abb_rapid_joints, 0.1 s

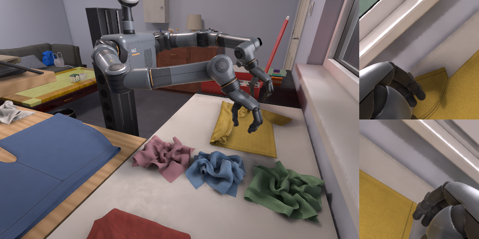R joints 65 50 -53 76 56 -66 38, 756 -233 858, 0 -1 -100, 100 2 0, 35, tips 16 21 124, 26 72 125, 6 73 125, -15 73 121. L joints 89 39 -80 52 -102 58 -142, 752 81 860, -1 -1 -100, -100 -2 1, 35, tips 16 -21 124, 26 -73 125, 6 -73 125, -15 -73 121. Torso joints 493. Base. Camera 852 -874 1199, -43 77 -47, 87 49 0
T_ROB_R: MoveAbsJ [65.1,49.9,-53.1,76.1,55.8,-65.8,37.7], vmax, fine, tool0;
T_ROB_R: g_MoveTo 35.4;
T_ROB_R: Set_thumb [16.4,20.6,123.6];
T_ROB_R: Set_index [25.8,72.3,124.5];
T_ROB_R: Set_middle [5.6,72.7,124.6];
T_ROB_R: Set_ring [-14.9,73.0,121.1];
T_ROB_L: MoveAbsJ [89.4,39.0,-80.2,51.7,-102.4,58.0,-142.4], vmax, fine, tool0;
T_ROB_L: g_MoveTo 35.4;
T_ROB_L: Set_thumb [16.5,-20.8,123.6];
T_ROB_L: Set_index [25.9,-72.6,124.7];
T_ROB_L: Set_middle [5.6,-72.6,124.9];
T_ROB_L: Set_ring [-14.9,-73.0,121.0];
Set_torso [492.6];
Set_base [0.0,0.0,0.0];

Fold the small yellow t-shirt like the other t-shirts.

T_ROB_R: MoveAbsJ [65.2,49.9,-53.1,76.0,55.8,-65.8,37.6], vmax, fine, tool0;
T_ROB_R: Set_thumb [16.5,20.3,123.6];
T_ROB_R: Set_index [25.6,72.4,124.5];
T_ROB_R: Set_middle [5.6,71.9,124.6];
T_ROB_R: Set_ring [-14.6,72.2,121.0];
T_ROB_L: MoveAbsJ [89.4,39.0,-80.2,51.6,-102.4,57.9,-142.4], vmax, fine, tool0;
T_ROB_L: Set_thumb [16.6,-20.5,123.6];
T_ROB_L: Set_index [25.5,-71.9,124.7];
T_ROB_L: Set_middle [5.6,-71.9,124.9];
T_ROB_L: Set_ring [-14.6,-72.3,120.9];
Set_base [7.1,0.0,0.0];
